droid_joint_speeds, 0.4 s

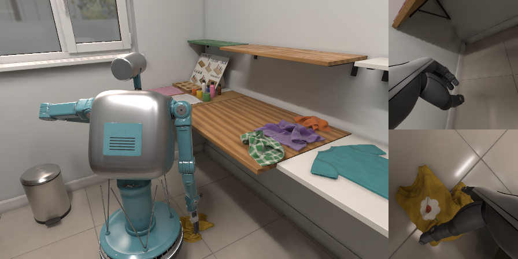R joints 10 4 -1 34 45 -11 103, 238 -252 118, 60 41 -69, -56 -41 -72, 96, tips 43 -8 122, 26 142 99, 4 153 102. L joints 58 85 -65 143 26 -46 60, 467 262 575, 1 -5 -100, -94 33 -3, 23, tips 15 -28 124, 21 -67 126, 4 -66 125. Torso joints 6. Base. Camera -1003 -424 1328, 91 10 -41, 9 -100 -2

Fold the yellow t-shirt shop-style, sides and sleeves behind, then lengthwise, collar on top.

[0.17, 0.08, -0.46, -0.28, 0.78, 0.19, -0.34, 0.00, -0.048, 0.001, 0.003, 0.000, 0.000, 0.000, 0.000, 0.000, 0.000, 0.00, 0.00, 0.00, 0.00, 0.00, 0.00, 0.00, 0.76, 0.000, 0.000, 0.000, 0.000, 0.000, 0.000, 0.000, 0.000, 0.000, 0.001, 0.000, 0.000, 0.000]
